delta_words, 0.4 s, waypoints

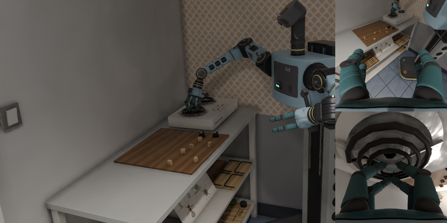R 78 685 2201, -36 90 -25, 48 -5 -88, 16, tips 18 -16 128, 19 16 130, -19 5 126, -19 -4 125. L 389 471 1274, -30 43 85, 95 2 32, 112, tips 19 66 131, 19 -66 131, -19 -66 131, -19 66 131. Base. Camera 775, -3 30 95, 100 9 0

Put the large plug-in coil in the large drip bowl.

R down 1 tipaway 0 open 4t500498500i500502500m500502500r500498500 L right 0 B500500500
